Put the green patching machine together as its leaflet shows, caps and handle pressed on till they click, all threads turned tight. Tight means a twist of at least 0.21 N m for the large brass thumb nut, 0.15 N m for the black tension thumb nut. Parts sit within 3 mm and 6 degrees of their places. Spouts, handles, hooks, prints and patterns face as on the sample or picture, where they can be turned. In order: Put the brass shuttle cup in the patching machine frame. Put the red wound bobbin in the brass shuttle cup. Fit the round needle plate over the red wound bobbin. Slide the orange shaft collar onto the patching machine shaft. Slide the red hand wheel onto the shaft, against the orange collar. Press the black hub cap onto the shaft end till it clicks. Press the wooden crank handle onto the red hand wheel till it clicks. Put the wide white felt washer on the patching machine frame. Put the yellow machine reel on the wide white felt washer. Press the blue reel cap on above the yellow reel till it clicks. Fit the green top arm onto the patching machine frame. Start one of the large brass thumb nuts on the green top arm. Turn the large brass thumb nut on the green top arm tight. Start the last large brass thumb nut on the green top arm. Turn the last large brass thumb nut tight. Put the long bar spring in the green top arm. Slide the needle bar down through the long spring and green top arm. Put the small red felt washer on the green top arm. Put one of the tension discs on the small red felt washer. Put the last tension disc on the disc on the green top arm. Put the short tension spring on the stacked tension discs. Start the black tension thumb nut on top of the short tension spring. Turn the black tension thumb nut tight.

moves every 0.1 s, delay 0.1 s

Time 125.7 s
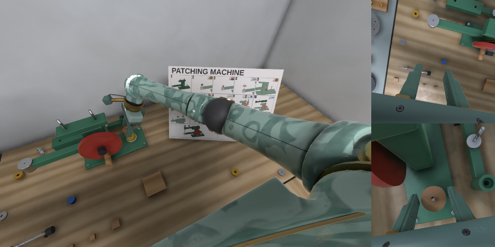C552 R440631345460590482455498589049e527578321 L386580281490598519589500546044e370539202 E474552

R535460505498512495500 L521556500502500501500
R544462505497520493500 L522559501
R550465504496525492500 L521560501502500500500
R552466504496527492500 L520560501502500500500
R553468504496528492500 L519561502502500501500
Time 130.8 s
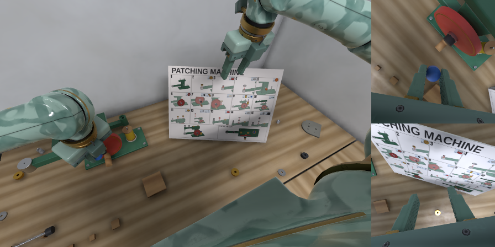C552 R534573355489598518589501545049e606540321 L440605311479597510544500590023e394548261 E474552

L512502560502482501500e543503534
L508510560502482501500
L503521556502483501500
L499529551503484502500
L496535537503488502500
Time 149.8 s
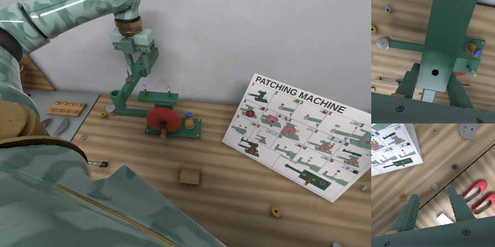C552 R625573262511598518582501442049e628540182 L462581369501600500596499470044e403540328 E536552

L496496484500535500500
L496496486500535499500
L497498495500534499500
L498499505500535500500
L499500512500534500500
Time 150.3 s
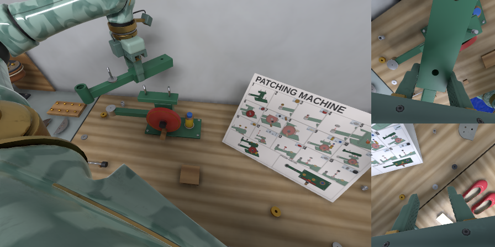C552 R625573262511598518582501442049e629540183 L461581364501600500557499418044e401540326 E536552

L500501515501534500500
L500502516501533500500
L501502515501531500500
L501504514501523500500
L501504512501513500500
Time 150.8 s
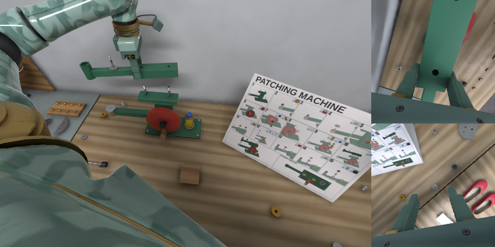C552 R625573262511598518582501442049e628540183 L461583372501600500500500400044e404542329 E536552

L500502507500505500500
hold
hold
hold
L500497499500501500500
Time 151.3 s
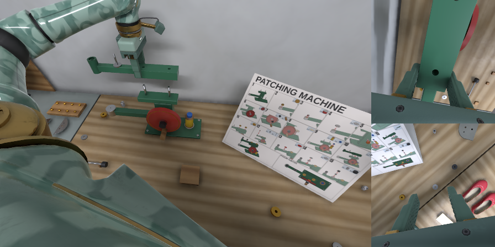C552 R625573262511598518582501442049e628540183 L461585375501600500492500400044e405543330 E536552

L500498499
L500498497
L500499495
L499499494
L499499494
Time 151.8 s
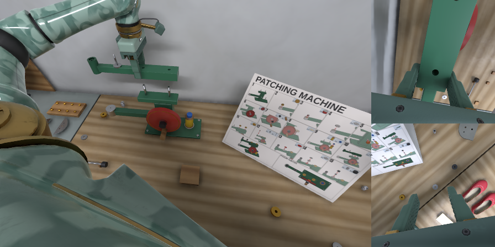C552 R625573262511598518582501442049e628540183 L461586374501600500491500400044e405543329 E536552

L499499494
L499499494
L499499494501501499500
L499499494
L499499494
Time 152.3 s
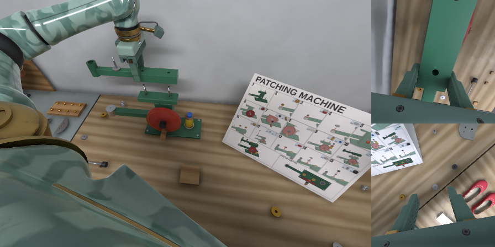C552 R625573262511598518582501442049e628540182 L460587371501600501490501400044e402542327 E536552

L500499494
L500499495
L499499495
L499499494
L499499494
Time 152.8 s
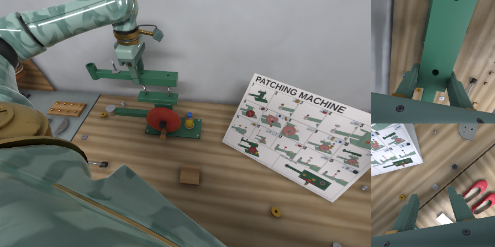C552 R625573262511598518582501442049e628540182 L460588368501600501490501400044e401542326 E536552

L500499494
L500500495
L499501496
L499502498
L500502499
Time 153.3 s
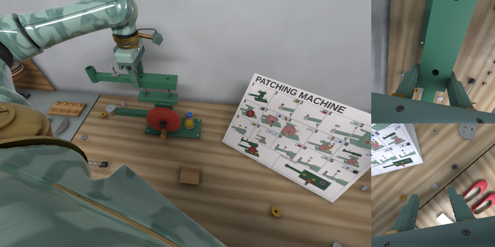C552 R625573262511598518582501442049e628540183 L460589366501600501490501400044e400542325 E536552

L500502499
L500502499
L500503499
L500503499
L500502499
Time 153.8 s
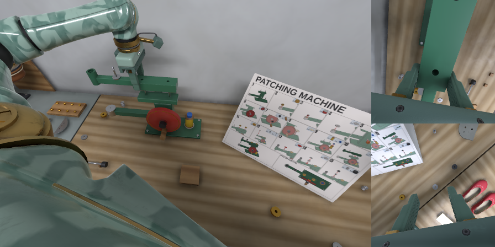C552 R625573262511598518582501442049e628540183 L460592366501600501490501400044e400542325 E536552

L500502499
L499502499
L499503499
L499503499
L499504499
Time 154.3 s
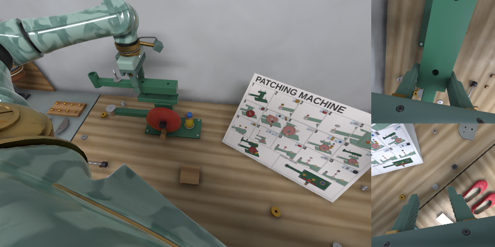C552 R625573262511598518582501442049e629540183 L460595366503600501490501400044e399543325 E536552

L499504500
L500504500
L499505499
L500498500500500500500
L500498500500500501500
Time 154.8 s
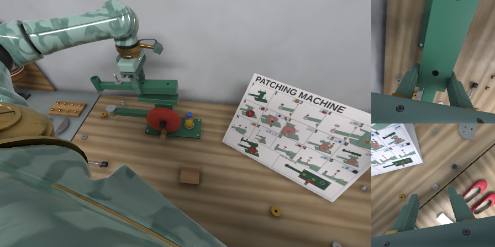C552 R625573262511598518582502442049e628540183 L460596367503600501490501400044e399543325 E536552

hold
hold
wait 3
L499498499
L499498498500500501500
L499499498
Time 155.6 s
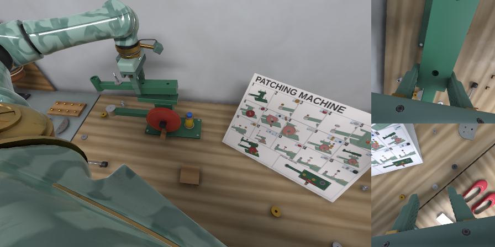C552 R625573262511598518582501442049e628540182 L460596366502600501490501400044e399543325 E536552

L499501498
L499503498
L499505498
L499508498
L499498499
hold
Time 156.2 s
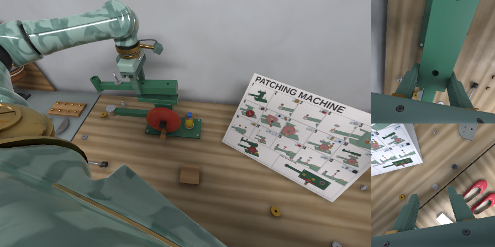C552 R625573262511598518582501442049e628540183 L460596367502600501491502400044e399543325 E536552

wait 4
L499498498
L500498498
L500499498
L500501498
L500503499
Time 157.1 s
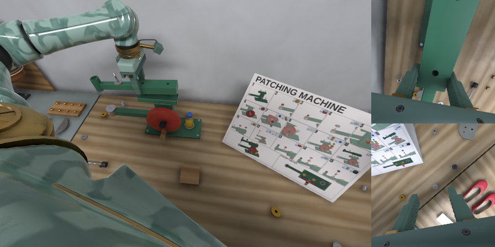C552 R625573262511598518582501442049e629540183 L460596366502600501490501400044e399543325 E536552

L500505499
L500507498
L500498500500500500500
hold
hold
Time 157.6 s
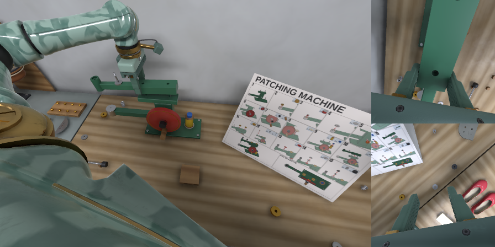C552 R625573262511598518582501442049e628540183 L460596366502600501490501400044e399543325 E536552

hold
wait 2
L500499498500500501500
L499499498
L498499498
L497500499
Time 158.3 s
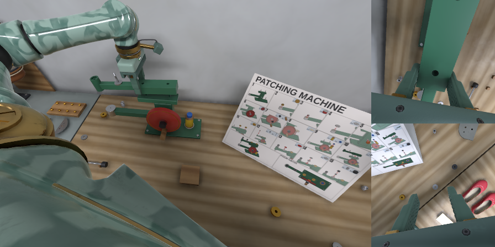C552 R625573262511598518582501442049e628540182 L460596366502600501491501400044e399543324 E536552

hold
L498500500
L499500500
L500499500
L501499499
hold
L502499499
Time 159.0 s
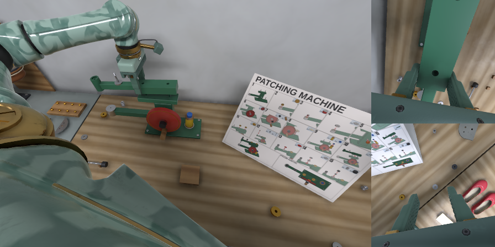C552 R625573262511598518582501442049e629540183 L460596366502600501490501400044e400543325 E536552

hold
L503499498
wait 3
L502499498
hold
L501499498
hold
L501500499
hold
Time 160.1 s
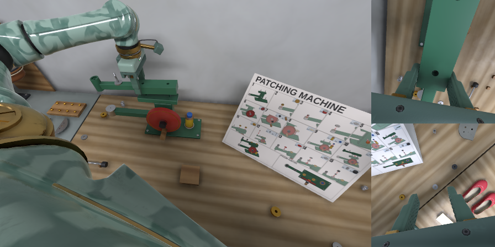C552 R625573262511598518582501442049e629540183 L460596366502600501491502400044e400543325 E536552

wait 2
L500500498
L499500497
L498500497
L497500498
L498500499
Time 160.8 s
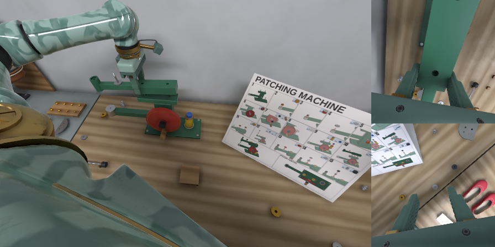C552 R625573262511598518582501442049e628540182 L460596366502600502491502400044e399543324 E536552

L498500500
L499500501
L500499501
L501499501
hold
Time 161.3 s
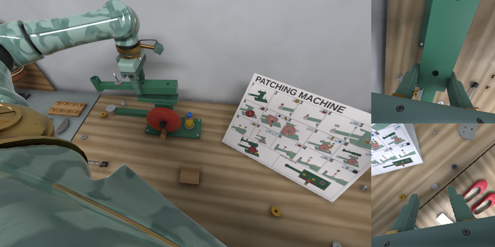C552 R625573262511598518582501442049e629540183 L460596367501600501490502400044e400543325 E536552

L502499500
hold
L503499499
L503499498
L503499497
hold
L502500496
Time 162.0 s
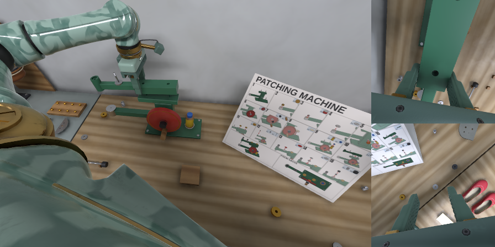C552 R625573262511598518582501442049e629540182 L460596366501600501491502400044e400543325 E536552

hold
L501499498499501500500
L501498499
L501497499
hold
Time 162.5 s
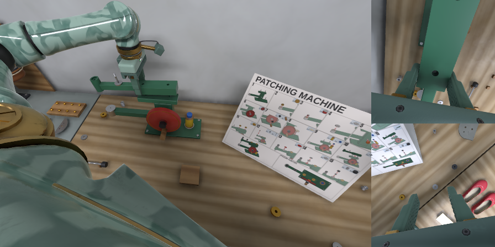C552 R625573262511598518582501442049e629540182 L460596366500600501491501400044e400543325 E536552

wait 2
L500497499
L500498499
L500500499
L500502499
L500504499
L500506499
L500506499
